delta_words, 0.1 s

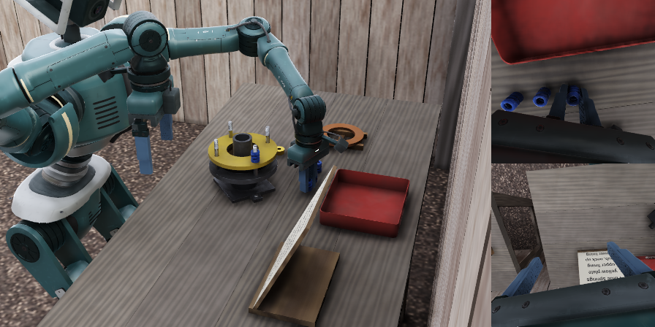R -169 549 980, -1 100 0, 18 0 98, 110. L 132 877 1366, 0 100 0, -66 0 -75, 20. Base. Camera 898, -1 51 86, 100 3 0

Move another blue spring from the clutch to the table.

L down 5 tipaway 0 close 20
